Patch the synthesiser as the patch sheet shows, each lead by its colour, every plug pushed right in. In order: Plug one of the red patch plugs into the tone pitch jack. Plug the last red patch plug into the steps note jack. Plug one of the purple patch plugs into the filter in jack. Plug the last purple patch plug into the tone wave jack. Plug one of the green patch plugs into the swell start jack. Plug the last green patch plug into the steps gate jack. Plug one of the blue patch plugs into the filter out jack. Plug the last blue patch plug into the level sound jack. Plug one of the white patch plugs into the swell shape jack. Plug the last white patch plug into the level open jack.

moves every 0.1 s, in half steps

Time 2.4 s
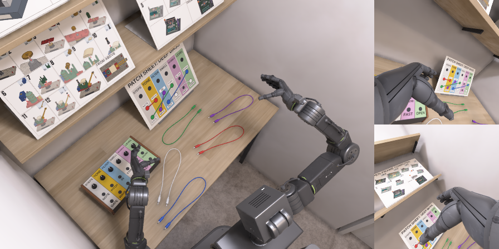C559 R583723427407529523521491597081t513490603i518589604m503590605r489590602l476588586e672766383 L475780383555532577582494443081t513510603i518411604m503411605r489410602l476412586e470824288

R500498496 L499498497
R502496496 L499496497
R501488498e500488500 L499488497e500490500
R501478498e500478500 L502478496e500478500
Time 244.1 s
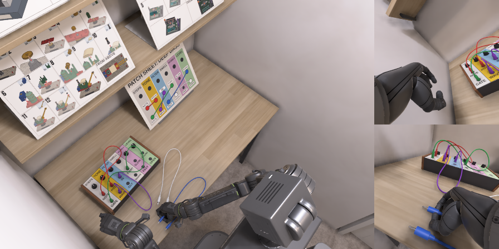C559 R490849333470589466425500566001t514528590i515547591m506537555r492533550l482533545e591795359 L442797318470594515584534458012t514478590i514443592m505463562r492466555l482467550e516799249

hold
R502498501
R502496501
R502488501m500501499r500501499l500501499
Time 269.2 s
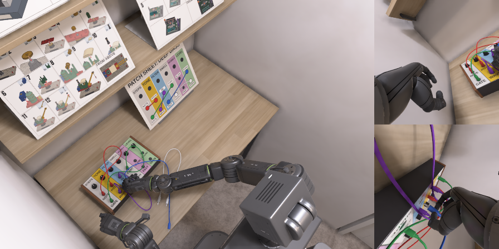C559 R448824371434532568429503430001t517528590i517547592m506538552r491536546l482535542e563782368 L442797318470594515584534458012t514478590i514443592m505463562r492466555l482467550e516799249

Rt500508496i501491494
hold
hold
Rt502509496i496491494m500500501
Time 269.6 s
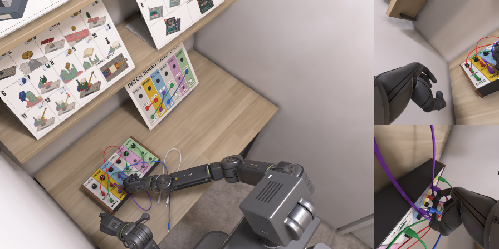C559 R448824371434532568429503430001t514528590i522545591m506538552r491536546l482535542e563782368 L442797318470594515584534458012t514478590i514443592m505463562r492466555l482467550e516799249

hold
hold
Rt503509496i501492495
hold
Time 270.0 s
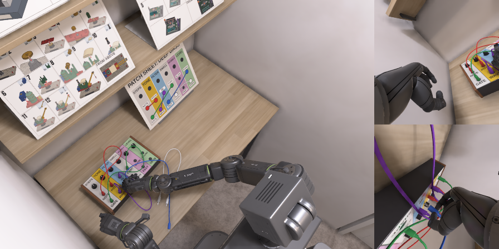C559 R448824371434532568429503430002t517528591i516546591m506538553r491536546l482535542e563782368 L442797318470594515584534458012t514478590i514443592m505463562r492466555l482467550e516799249

hold
hold
Rt501509496i499491494
hold
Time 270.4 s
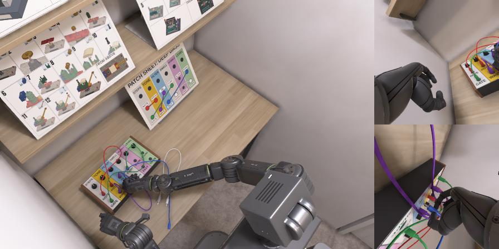C559 R448824371434532568429503430002t517528590i519547592m506538553r491536546l482535542e563782368 L442797318470594515584534458012t514478590i514443592m505463562r492466555l482467550e516799249

R500498500501500503500e496498498
R498500499502500505500e498504490
R496500498503500508500e499512478
R496502498505500509500
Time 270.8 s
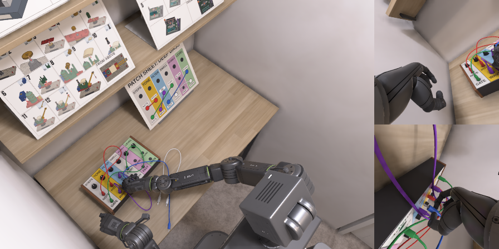C559 R448824372433529568429502430002t517528590i519546592m506538553r491536546l482535542e563783367 L442797318470594515584534458012t514478590i514443592m505463562r492466555l482467550e516799249

R496504498505500509500
R498508499
R501512498
R503512499e494502489
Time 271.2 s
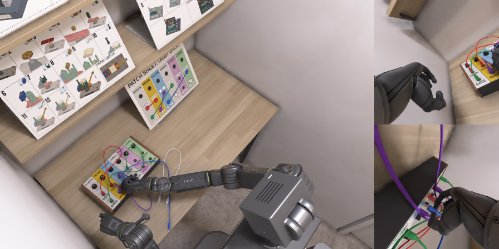C559 R447825372432526569429501430002t517528590i519546592m506538553r491536546l482535542e563786361 L442797318470594515584534458012t514478590i514443592m505463562r492466555l482467550e516799249

hold
R503504499t502510496i499489493
Rt503512494i499488491
Rt503514492i500486490
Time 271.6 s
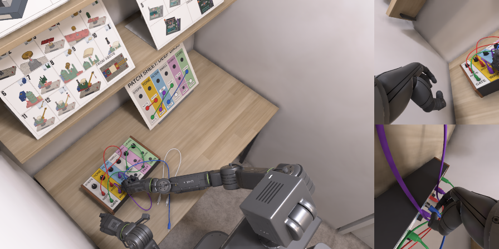C559 R447827372432526569429501430002t517528590i516546591m506538553r491536546l482535542e562786361 L442797318470594515584534458012t514478590i514443592m505463562r492466555l482467550e516799249

R503500499t503513493i502489492
Rt503514493i503488492
Rt503516492i503486490
Rt503518491i503484489
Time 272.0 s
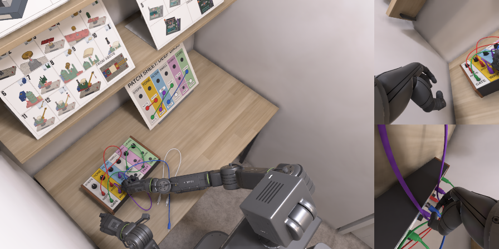C559 R447827372432526569429501430001t517528590i516546591m506538553r491536546l482535542e562786361 L442797318470594515584534458012t514478590i514443592m505463562r492466555l482467550e516799249

Rt503519489i504483488
hold
R503498497i504483487
R504500495
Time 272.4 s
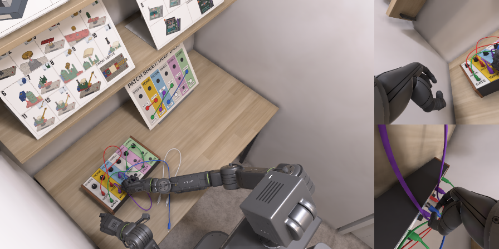C559 R447827372432526569429501430001t517528590i516546591m506538553r491536546l482535542e562786361 L442797318470594515584534458012t514478590i514443592m505463562r492466555l482467550e516799249

R507500494
R508502492
R508502492
hold
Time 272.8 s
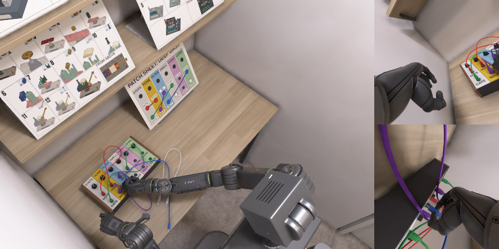C559 R448827371432526569429501430001t517528590i516546591m506538553r491536546l482535542e563786361 L442797318470594515584534458012t514478590i514443592m505463562r492466555l482467550e516799249

R504500495
hold
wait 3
R503502497
hold
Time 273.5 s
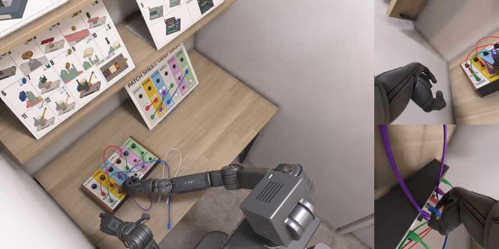C559 R448827371432526569429501430001t517528590i516546591m506538553r491536546l482535542e563786361 L442797318470594515584534458012t514478590i514443592m505463562r492466555l482467550e516799249

R502506496
R503508499
R503512499
R504514502
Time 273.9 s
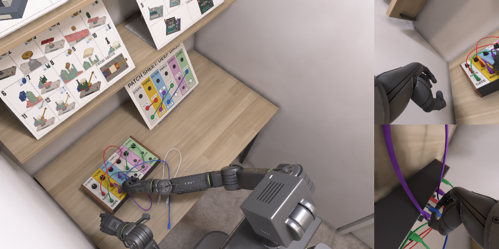C559 R448828371432526569429501430001t517529590i516546591m506538553r491536546l482535542e563786360 L442797318470594515584534458012t514478590i514443592m505463562r492466555l482467550e516799249

R504516502
R504518502
R504522502
R504524502t502518489
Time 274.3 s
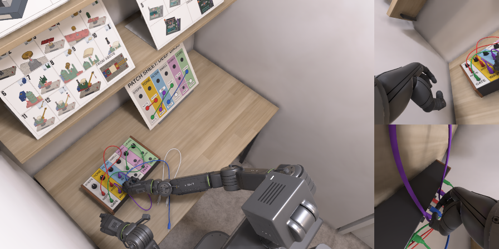C559 R448829371432525569429500430001t514529589i516547591m506538553r491536546l482535542e561786360 L442797318469594515584534458012t514478590i514443592m505463562r492466555l482467550e516799249

R503526503
R503522503
Rt506519489i505481486
hold
